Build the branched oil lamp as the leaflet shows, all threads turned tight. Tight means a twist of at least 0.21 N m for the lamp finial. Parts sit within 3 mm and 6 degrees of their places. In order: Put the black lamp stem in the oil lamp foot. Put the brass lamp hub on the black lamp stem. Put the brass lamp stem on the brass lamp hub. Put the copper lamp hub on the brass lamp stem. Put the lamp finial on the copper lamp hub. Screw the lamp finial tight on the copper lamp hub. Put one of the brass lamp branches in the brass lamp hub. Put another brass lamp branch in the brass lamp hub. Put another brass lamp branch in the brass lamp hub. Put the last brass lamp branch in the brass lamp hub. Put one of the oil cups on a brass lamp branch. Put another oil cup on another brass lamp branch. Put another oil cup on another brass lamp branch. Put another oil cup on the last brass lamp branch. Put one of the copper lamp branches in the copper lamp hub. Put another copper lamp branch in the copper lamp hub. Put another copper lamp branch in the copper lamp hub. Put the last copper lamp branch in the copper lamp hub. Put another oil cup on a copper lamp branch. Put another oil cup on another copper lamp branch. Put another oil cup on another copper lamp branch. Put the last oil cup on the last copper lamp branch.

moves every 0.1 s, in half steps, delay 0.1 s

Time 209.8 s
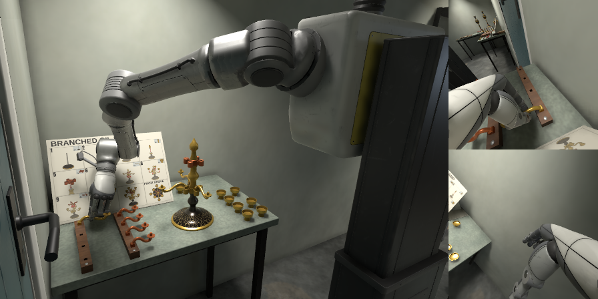C517 R561515560506600503431502572104t509490633i525612635m507613635r489613631e662480542 L394625458469594488449494586000t517461635i517438636m507453580r489456571e435521433

Lt502483494i504519492
Lt501483494m500500496r500500497
L501494498t501482494i502518493m500500497r500500497
L501490498t501483494m500500497r500500497
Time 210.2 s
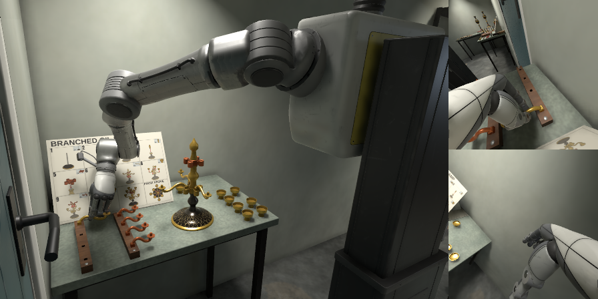C517 R561515560506600503431502572104t509490633i525612635m507613635r489613631e662480542 L394625458469594488449494586000t517460634i521441636m507453576r489456568e435521433

L501484498t502483494m500500497r500500497
L503476497t502483494m500500497r500499497
L503470497t502483494m500500497r500499497
L504470498t502483494m500500497r500499497
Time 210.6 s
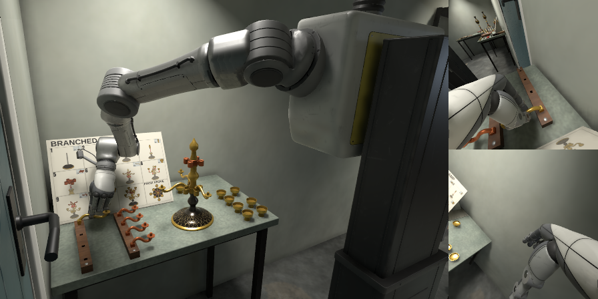C517 R561515560506600503431502572104t509490633i525612635m507613635r489613631e662480542 L394622458469594488449494586000t517460634i517441636m507453572r489456564e434519431

L501480498500498500500t502483494m500500497
L501490498t502483494m500499497r500499498
Lt502483494
Lt502483494r500499499
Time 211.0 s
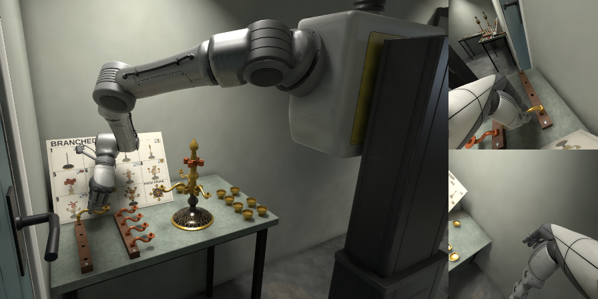C517 R561515560506600503431502572104t509490633i525612635m507613635r489613631e662480542 L394619458469594488448494585000t517460634i517441636m507452569r489455561e433516430

L504494501t502483494r500499499
L509476508t502483494
L518456519t502483494e496472510
L535436542t501483494e499458520
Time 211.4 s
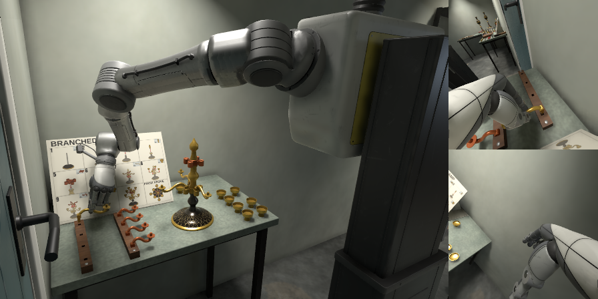C517 R561515560506600503431502572104t509490633i525612635m507613635r489613631e662480542 L394617459469594488448494585000t517460634i517441636m507452568r489454560e432515430

L556426560t501483494
L576420577t501483494
L589422583t501483494
L601426585501500498500t501483494e516466551
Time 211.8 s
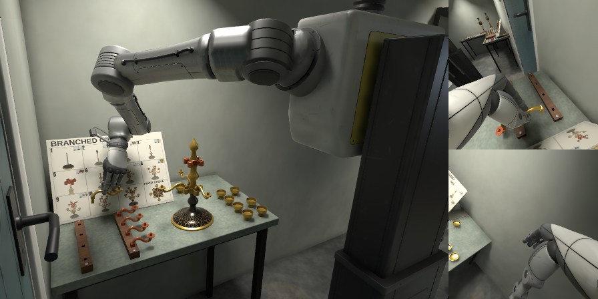C517 R561515560506600503431502572104t509490633i525612635m507613635r489613631e662479542 L404603470469594488448493585000t517460634i517441636m507452568r489454560e432505433

L609432582503500497500t501483494e521464552
L616438574504500495500t501483494e522468551
L624442568507500495500t501483494
L630450561507500495500t501483494
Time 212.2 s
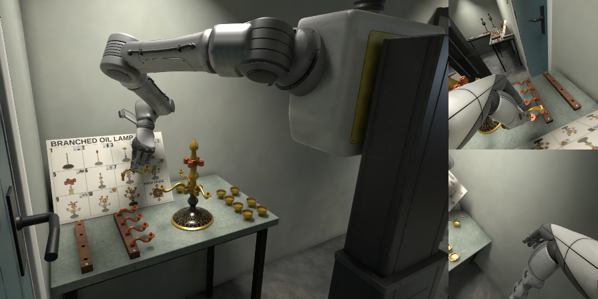C517 R561515560506600503431502572104t509490633i525612635m507613635r489613631e662479542 L425590487469595490449492585000t517460634i517441636m507452568r489454560e435497441

L634454553507500495500t501483494e524482545
L640464543507500495500t501483494e527488548
L645472534507500495500t501483494e529490549
L650480523504500495500t501483494e533498553
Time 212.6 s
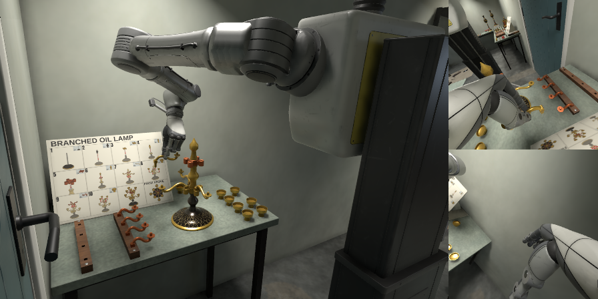C517 R561515560506600503431502572104t509490633i525612635m507613635r489613631e662480542 L452581499471596495449489585000t517460634i517441636m507452568r489454560e439493449

L651490510500500494500t501483494e539506555
L650504493495500496500t501483494e542518555
L643520476493500496500t501483494e545526555
L618540460493500496500t501483494
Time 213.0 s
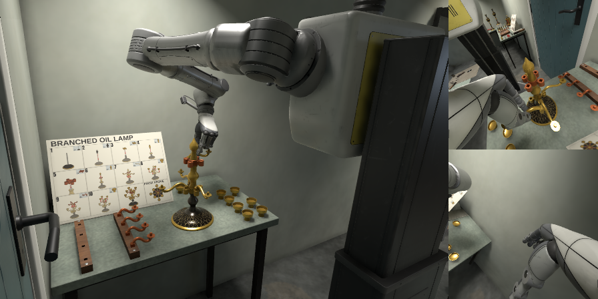C517 R561515560506600503431502572104t509490633i525612635m507613635r489613631e662479542 L482578501473596496449489585000t517460634i517441636m507452568r489454560e446493460

L583550450495498496500t501483494
L539548455t501483494
L506540466498500496500t501483494
L493522481t501483494
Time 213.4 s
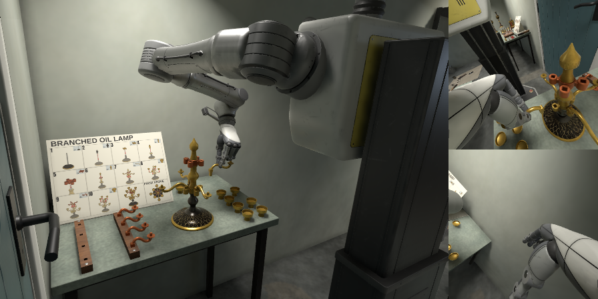C517 R561515560506600503431502572104t509490633i525612635m507613635r489613631e662480542 L500588493474596492449493586000t517460634i517441636m507452568r489454560e450501464

Lt501483494
Lt501483494
Lt501483494
Lt501483494
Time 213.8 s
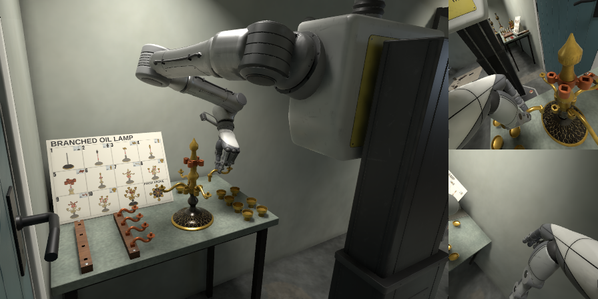C517 R561515560506600503431502572104t509490633i525612635m507613635r489613631e662480542 L499590491475596492449494586000t517460634i517441636m507452568r489454560e449502463

Lt501483494
L498498496t501483494
L497498497t501483494
L497498497t501483494
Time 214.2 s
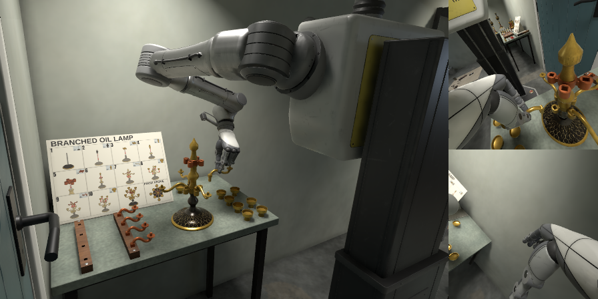C517 R561515560506600503431502572104t509490633i525612635m507613635r489613631e662480542 L499590491475596492449494586000t517460634i517441636m507452568r489454560e449502463

Lt501483494
Lt501483494
Lt501483494
L492498491t501483494
L475498480t501483494
L464500474t501483494
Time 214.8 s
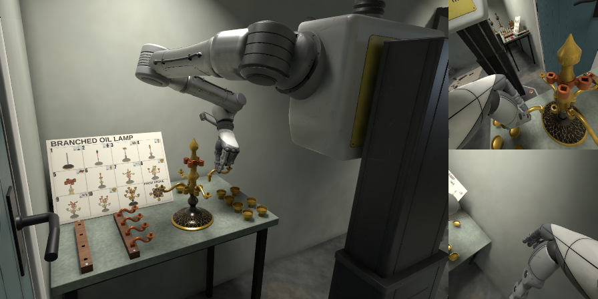C517 R561515560506600503431502572104t509490633i525612635m507613635r489613631e662480542 L498590491475596492449494586000t517460634i517441636m507452568r489454560e449502462

L464502474t500483494
L475502480498502499500t500483494
L486502488t500483494
L494502495500500500500t500483494
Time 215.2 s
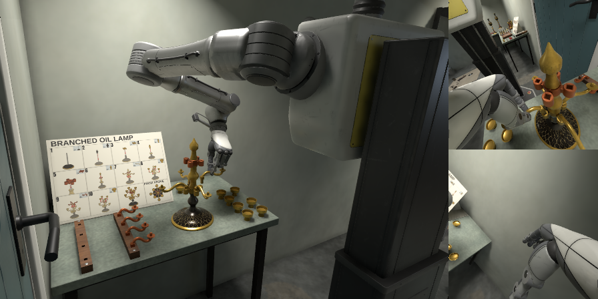C517 R561515560506600503431502572104t509490633i525612635m507613635r489613631e662480542 L491591486476597491450495586000t517460634i517441636m507452568r489454560e444501457

L500504497t500483494
L501504498t500483494
L501506498t500483494
L500506497t500483494
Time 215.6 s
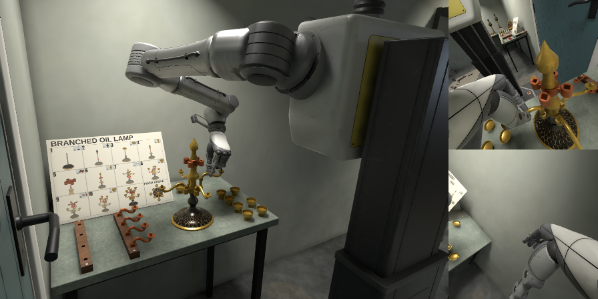C517 R561515560506600503431502572104t509490633i525612635m507613635r489613631e662480542 L491592486475597491449495586000t517460634i517441636m507452568r489454560e444502457

L500504497t500483494
L501502498t500483494
L503502500t500483494
L503502500t500483494
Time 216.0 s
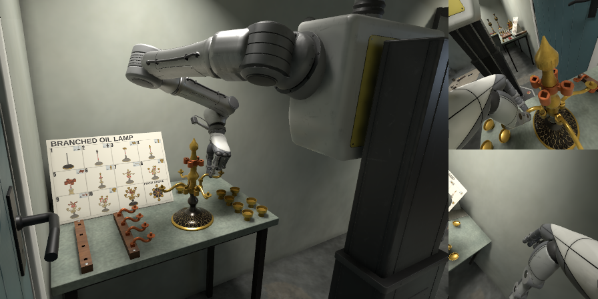C517 R561515560506600503431502572104t509490633i525612635m507613635r489613631e662480542 L491593486475597491449495586000t517460634i517441636m507452568r489454560e444503457

L501504498t500483494
L498506496t500483494
L497506495t500483493i503519492
L498504496t500483493
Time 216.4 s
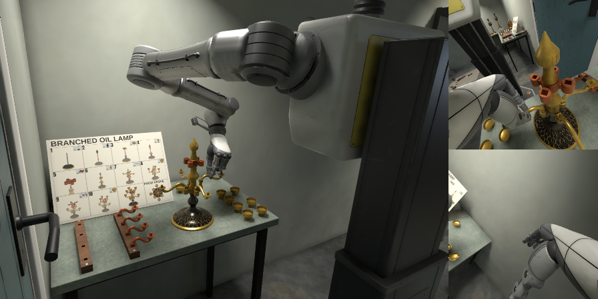C517 R561515560506600503431502572104t509490633i525612635m507613635r489613631e662480542 L491594486475597491449495586000t517460634i517441636m507452568r489454560e445504457

Lt500483494
Lt500482494
L500498497t500482494i503518493
Lt500482494
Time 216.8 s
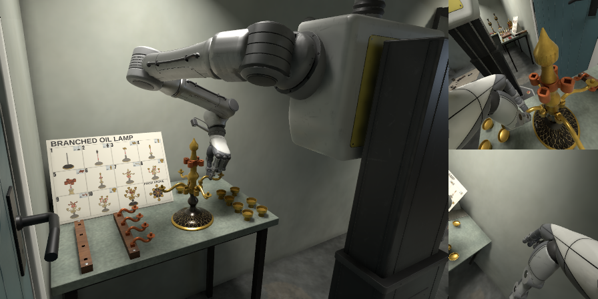C517 R561515560506600503431502572104t509490633i525612635m507613635r489613631e662480542 L491595486475597491449495586000t517461634i517442636m507452568r489454560e445504457

L498498496503500497500t500482494
L498500496505500491500t500482494
L497502495506500490500t500482493
L497504497505500491500t500482493
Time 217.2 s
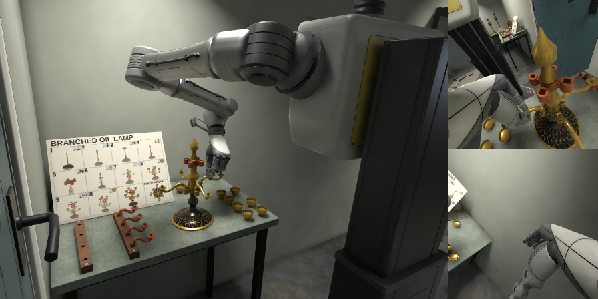C517 R561515560506600503431502572104t509490633i525612635m507613635r489613631e662480542 L491595486478597493449495586000t517461634i517442636m507452568r489454560e443504455

L497504497505500494500t500482493
L500506497504500495500t500482494
L500506497504500495500t500482494
L500504497t500482494
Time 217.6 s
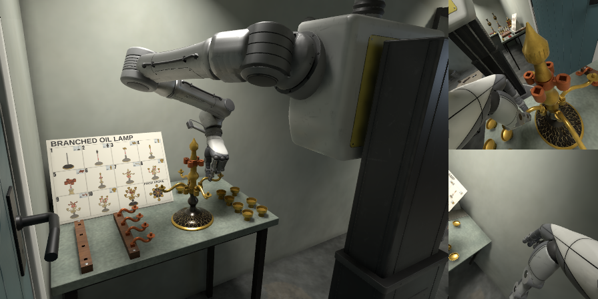C517 R561515560506600503431502572104t509490633i525612635m507613635r489613631e662480542 L491597486483598496449494586000t517461634i517442636m507452568r489454560e441506452

Lt500482493
Lt500482493
Lt500482493
Lt500482494
Lt500482494
Lt500482494
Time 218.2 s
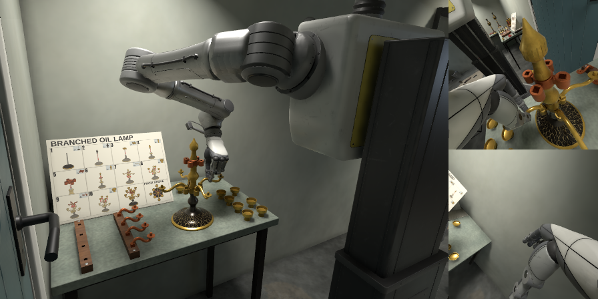C517 R561515560506600503431502572104t509490633i525612635m507613635r489613631e662480542 L491597486484599497449494586000t517461634i517442636m507452568r489454560e441506452

L500500497t500486496i503514495
Lt500495499i501505499
L503496497t500501500i500499500
L516486503e510490516
L535476509498498499500t500501499
L558468519497492497500i500498500m500500501r500500501
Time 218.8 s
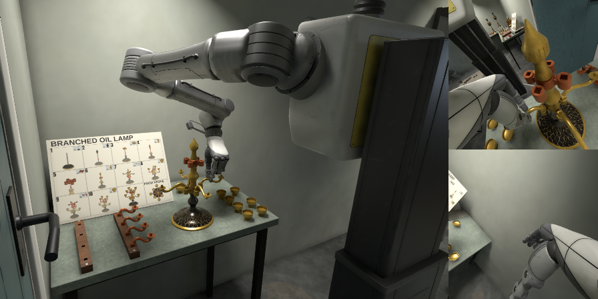C517 R561515560506600503431502572104t509490633i525612635m507613635r489613631e662480542 L493596486484599497449494586000t516462635i518441636m507452568r489454560e443504454

L573470529494484495500t499504500i499493500m500500502r500502505
L574494549488472489500t499507500i499490499m500501508r500503507
L565526568485462487500t498510500i498488499m500501505r500503507
L553562586487458497500t498511500i499488500m500501508r500501506e569562558
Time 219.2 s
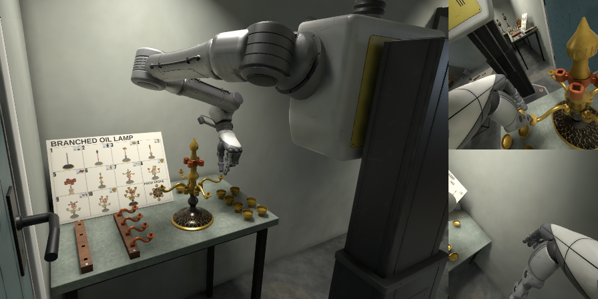C517 R561515560506600503431502572104t509490633i525612635m507613635r489613631e662480542 L505592492488599491440500580005t516465634i517436636m507452571r489456564e448506461

L542586592494458510500t498512500i499489500m499500506r500500504e584564562
L528596583496464520500t498511500i500489500r500500503e590562558
L514590566497472521500t498511500i500489500e585560545
L505574539498480514500t498510500i500490500m500500501r500500501e564550527
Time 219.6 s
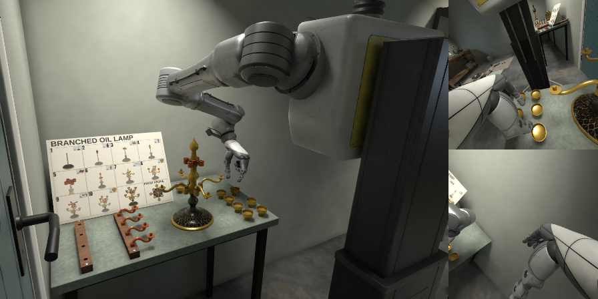C517 R561515560506600503431502572104t509490633i525612635m507613635r489613631e661480542 L514607510488597479420503560026t514479634i516422635m507453579r489457570e463519472

L497554519501486508500t499506500e541536514
L493530505t500502500e519520503
hold
hold
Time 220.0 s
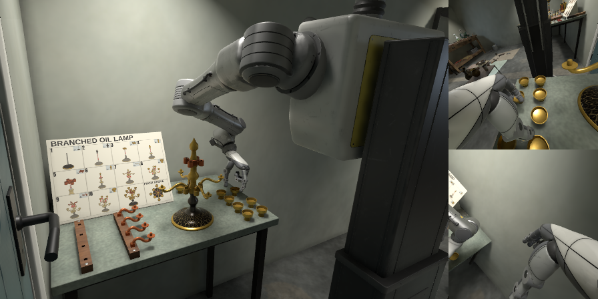C517 R561515560506600503431502572104t509490633i525612635m507613635r489613631e661480542 L514619516484596476414498551039t512488634i516412635m506453580r489457571e473526476

hold
L492516485t500499500i500502500
L486534474t501496500i500505500
L482540469
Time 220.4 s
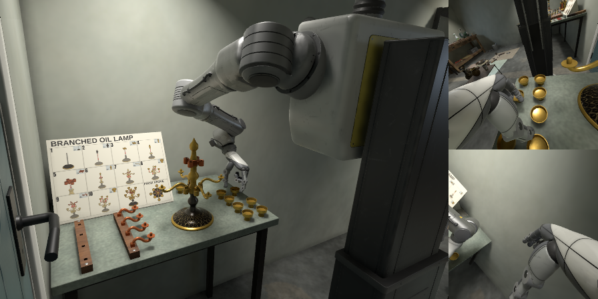C517 R562515560506600503431502572104t509490633i525612635m507613635r489613631e662480542 L514620515483596477414498551039t512487634i516412635m507453580r489457571e472527475

L486532474i500505500
L490522481i500505500
L495512488t500499500
Lt500498500i500504500
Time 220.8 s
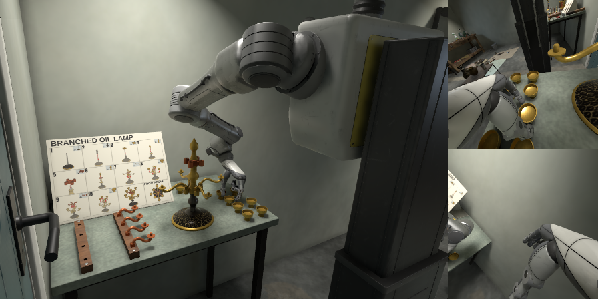C517 R561515560506600503431502572104t509490633i525612635m507613635r489613631e662480542 L511627510484596477414498551032t513483634i516418635m507453580r489457571e470531472

Lt501497500i500504500
Lt501496500i500504500
Lt501496500i500504500
Lt501495500i500504500
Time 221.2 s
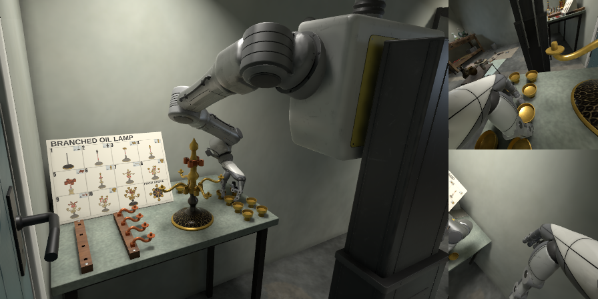C517 R561515560506600503431502572104t509490633i525612635m507613635r489613631e662480542 L511628510484596477414498551026t514480634i516422635m507453580r489457571e470531472

Lt500499500i500499500
L500496497t500496499i500504499
L500490497t501492498i501508498m500500497r500500497
L500482497t500489498i501512498
L500478497t500490498m500500496r500500497
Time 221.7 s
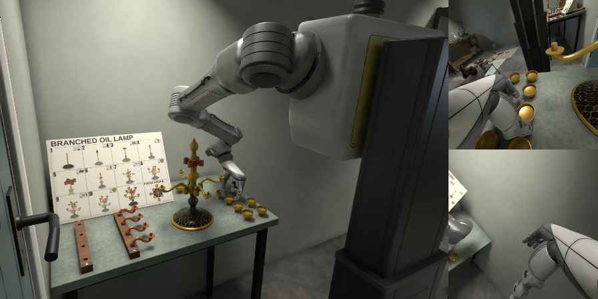C517 R561515560506600503431502572104t509490633i525612635m507613635r489613631e662480542 L511627510483596477414498551024t514478634i516423635m507453580r489457571e470531472

L498484496t500489499i501511498m500500497r500500497
Lt500489499m500500497r500500497
L500496497t500489498m500500497r500500497
Lt500489498m500500497r500499497
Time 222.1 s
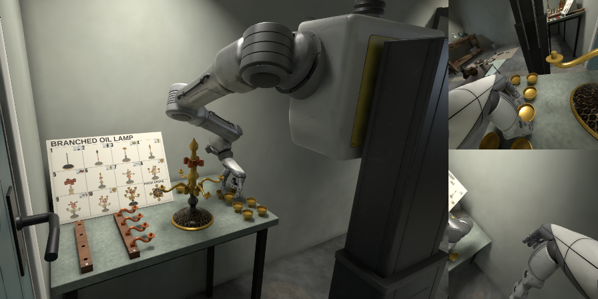C517 R561515560506600503431502572104t509490633i525612635m507613635r489613631e662480542 L511625509483596477414497551023t514478634i516424635m507453575r489457566e468529472

Lt500489498m500500497r500499497
Lt500489498m500500497r500499497
L498488499t500489498m500500497r500499497
L497468500t500489498m500500497e493480505
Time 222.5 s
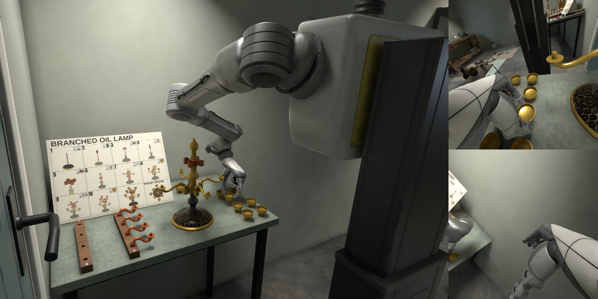C517 R561515560506600503431502572104t509490633i525612635m507613635r489613631e662480542 L511624510483596477414498551023t514478634i516424635m507453571r489455562e468529472

L492442501501502496500t500489498m500499498r500499499e480464501
L486418501502504494500t500489498m500499498r500498499e469448496
L481398494501504496500t500489498e460436491
L485380484500506497500t500489498e457426489
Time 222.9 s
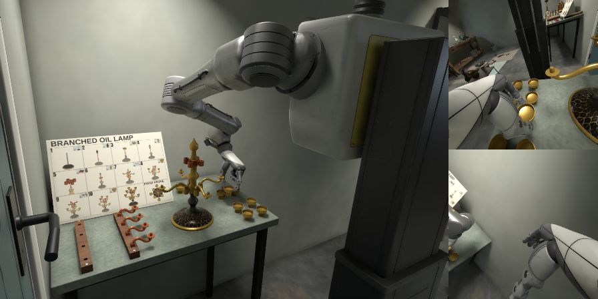C517 R561515560506600503431502572104t509490633i525612635m507613635r489613631e662480542 L510614510485596478415499552024t514478634i516424635m507452568r489454561e464522471

L490382472497506500500t500489498e462426488
L495394464495506503500t500489498e469432486
L497422460493504505500t500489498e481452491
L495452464t500489498e482468487
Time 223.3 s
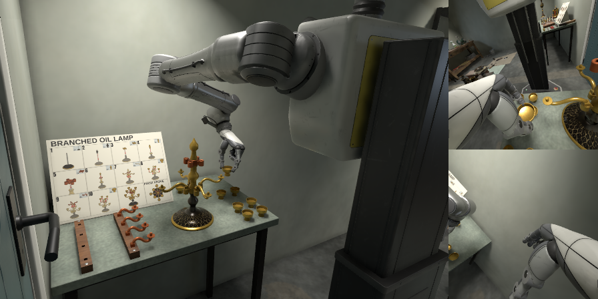C517 R561515560506600503431502572104t509490633i525612635m507613635r489613631e662480542 L507592506484596478417499555024t514478634i516424635m507452567r489453560e455506468

L495480472496502502500t500489498
L495492485t500489498
Lt500489498
Lt500489498
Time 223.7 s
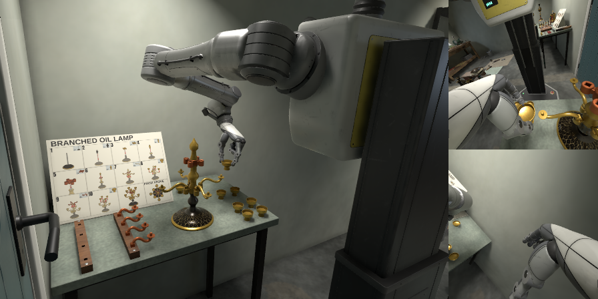C517 R561515560506600503431502572104t509490633i525612635m507613635r489613631e662480542 L507586500482595476418499557024t514478634i516424635m507452567r489453560e452502466

Lt500489498
Lt500489498
L500498494t500489498
L490498481t500489498
L479498466t500489498i502511498
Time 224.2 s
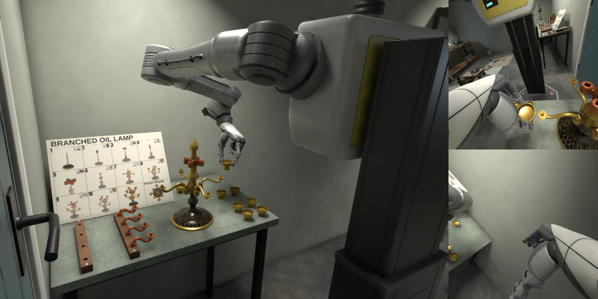C517 R561515560506600503431502572104t509490633i525612635m507613635r489613631e662480542 L506586500482595476418499557024t514478634i516424635m507452567r489453560e452502466

L475500462499500502500t500489498
L479502466t499489498
L487504478t500489498
L495506488t500489498
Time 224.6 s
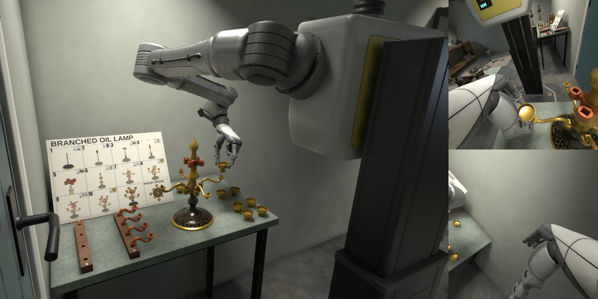C517 R561515560506600503431502572104t509490633i525612635m507613635r489613631e662480542 L502586493481595475418499557024t514478634i517424635m507452567r489453560e447501460

L497512495t500489498
L500516497t500489498
L500516497t500489498
L500514497t500489498
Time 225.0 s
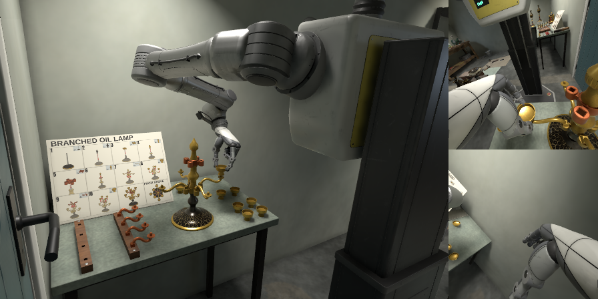C517 R561515560506600503431502572104t509490633i525612635m507613635r489613631e662480542 L502589493481595475418499557024t514478634i517424635m507452567r489453560e447503460

L500508497t500489498
Lt500489498
Lt500490498
Lt500489498
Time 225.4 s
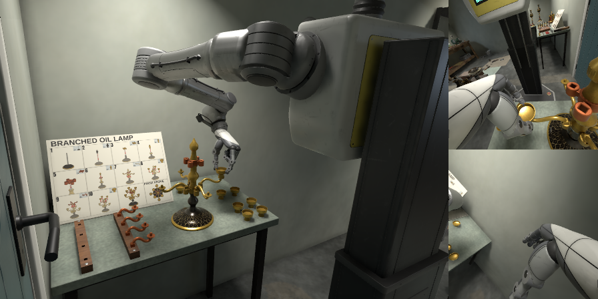C517 R561515560506600503431502572104t509490633i525612635m507613635r489613631e662480542 L502591493481595475418499557024t514478634i517424635m507452567r489453560e447504460

Lt500492499i500509498
Lt500497500i500503500
L500498497t500501500i500499500
hold
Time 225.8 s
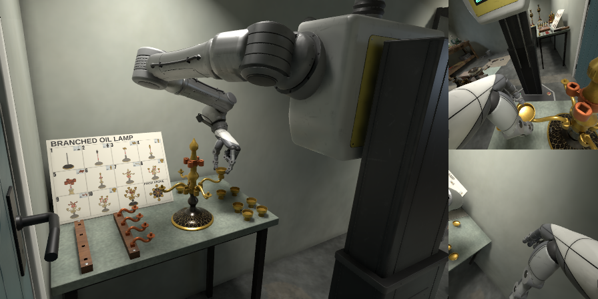C517 R561515560506600503431502572104t509490633i525612635m507613635r489613631e662480542 L502591493481595475418499557025t514478634i517423636m507452567r489453560e447504460

L501498498t500501500i501499500
L508506509t500501500
L519516524501496498500t499503500i500497500
L527538548501488496500t499506500i500492500m500501504r500501503e538532536
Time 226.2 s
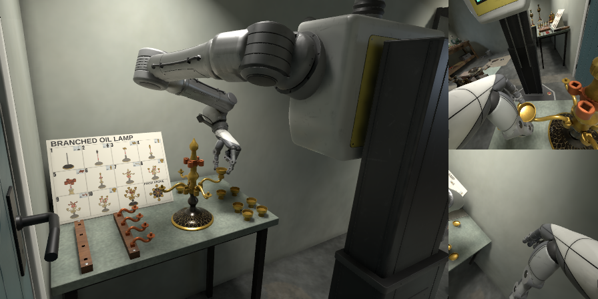C517 R561515560506600503431502572104t509490633i525612635m507613635r489613631e662480542 L503592494481595475418499557027t514480634i518422636m507452567r489453560e448505461

L532558570501478493500t499508500i499490500m500501506r500503506
L525574596501466490500t499505500m500500508r500503507
L512580614504458490500m500500507r500502507
L492574615508456499500m500500506r500501505
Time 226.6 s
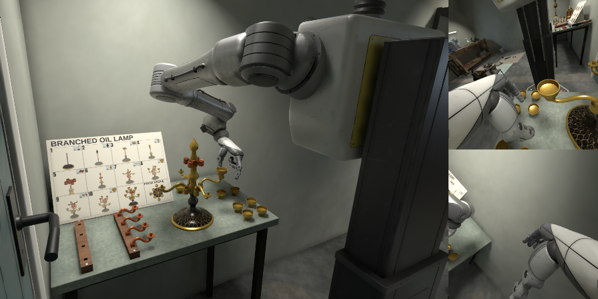C517 R561515560506600503431502572104t509490633i525612635m507613635r489613631e662480542 L509606514493596472407505537039t512487634i517412636m507452576r489456567e461519470

L477562602512458511500e566542537
L475550568512468513500m500500503r500500502
L477540536509480511500
L485526511506490505500
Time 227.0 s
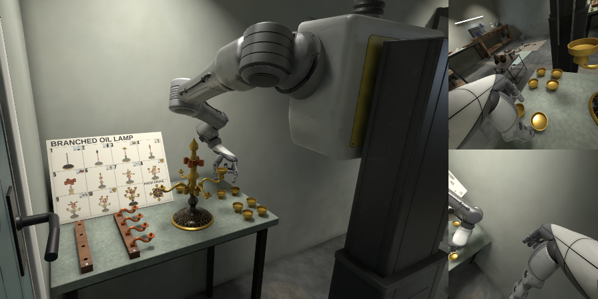C517 R561515560506600503431502572104t509490633i525612635m507613635r489613631e662480542 L505617529494597475401498517039t512487634i517412636m507453580r489457571e469525475

hold
hold
hold
L498516485i500501500
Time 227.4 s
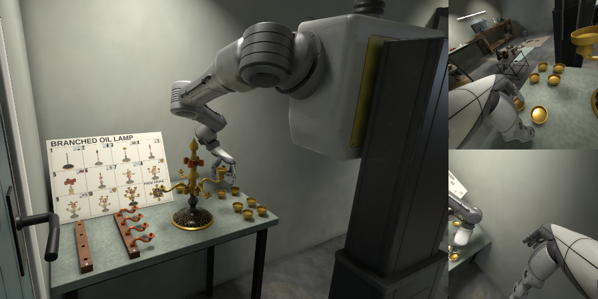C517 R561515560506600503431502572104t509490633i525612635m507613635r489613631e662480542 L504619530493597476401496514039t512487634i517412636m507453580r489457571e471527475

L495534472t501497500i500504500
L494542468i500505500
L494534471i500505500
L497522479t500498500i499505500
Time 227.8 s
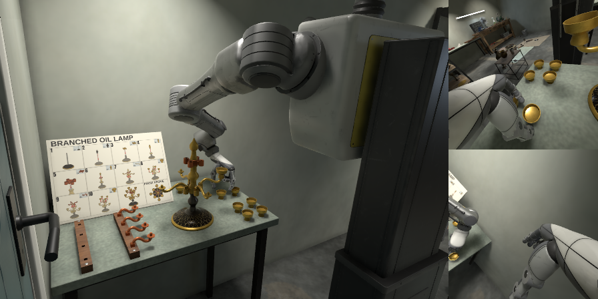C517 R561515560506600503431502572104t509490633i525612635m507613635r489613631e662480542 L503625526493597477401496514034t513485634i517416636m507453580r489457571e469530472

L498510487t500498500i499506500
Lt501498500i500506500
L498500496t500497500i500507500
Lt500496500i500507500
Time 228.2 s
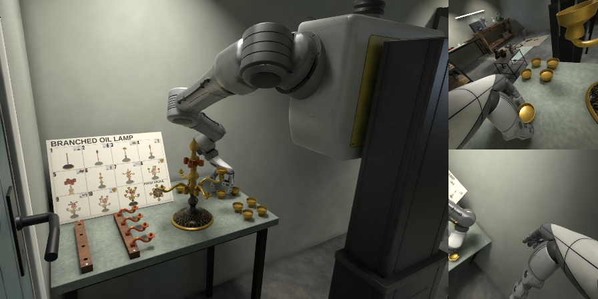C517 R561515560506600503431502572104t509490633i525612635m507613635r489613631e662480542 L503628524493597477401496514029t513483634i516422636m507453580r489457571e469532471

Lt501496500i500502500
Lt500499500
Lt500495499i500506498m500500499
L500494497t500492499i501512498m500500497r500500497
L500488497t501488498i502514497
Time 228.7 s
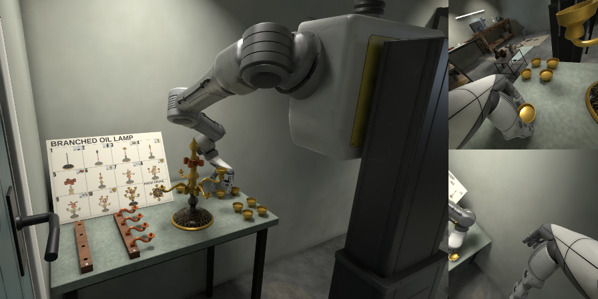C517 R561515560506600503431502572104t509490633i525612635m507613635r489613631e662480542 L502628524493597477401496514026t513481634i516425636m507453580r489457571e469532471

L500480497t501488498m500500496r500500497e498486506
L500478494t501486498i502513497m500500497r500500497
L501482496t501487498m500500497r500500497
Lt501487498m500500497r500500497
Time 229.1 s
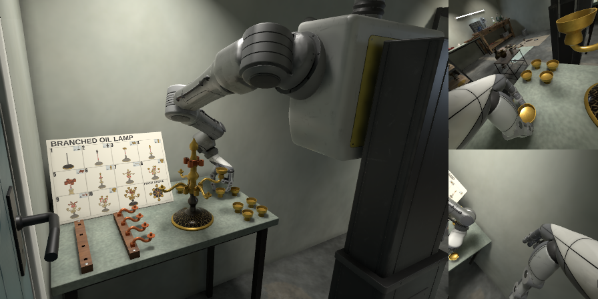C517 R561515560506600503431502572104t509490633i525612635m507613635r489613631e662480542 L502625524493597477401496514024t514480634i517427636m507453576r489456568e467529471

Lt501487498m500500497r500499497
Lt501487498m500500497r500499497
L498494499t501487498m500500497r500499497
L498476499
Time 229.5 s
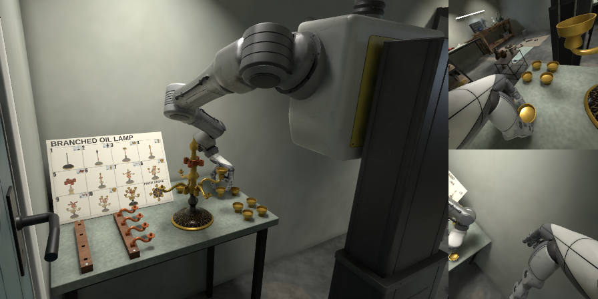C517 R561515560506600503431502572104t509490633i525612635m507613635r489613631e662480542 L503624524493597477401496514024t514480634i517427636m507453572r489455563e466529471

L496454502500502500500t501487498m500500497r500499498
L492424503500510500500
L489398504497518500500e491440519
L488376492493528502500t501487498m500499499r500499499e490424518
